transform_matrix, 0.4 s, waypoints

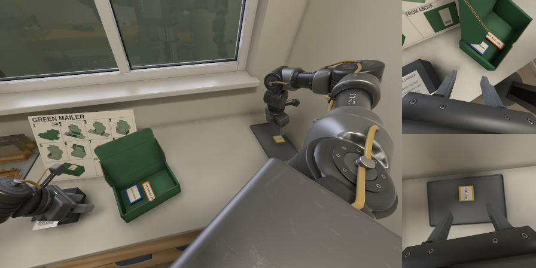R 283 -756 897, -18 -34 -92, -91 42 3, 71. L 529 66 931, 10 -39 -91, -97 -25 0, 51. Base. Camera 108 -56 1468, 51 -49 -71, -69 -72 0
right matrix: -0.375 -0.909 -0.181 0.283 -0.844 0.415 -0.338 -0.756 0.382 0.026 -0.924 0.897; gripper: 0.071
left matrix: 0.234 -0.967 0.100 0.529 -0.883 -0.255 -0.394 0.066 0.407 0.004 -0.914 0.931; gripper: 0.051
base: 0.000 0.000 0.000

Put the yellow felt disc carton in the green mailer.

right matrix: -0.509 -0.830 -0.228 0.266 -0.760 0.558 -0.333 -0.803 0.404 0.004 -0.915 0.844
left matrix: 0.235 -0.967 0.100 0.530 -0.883 -0.255 -0.394 0.065 0.406 0.004 -0.914 0.930
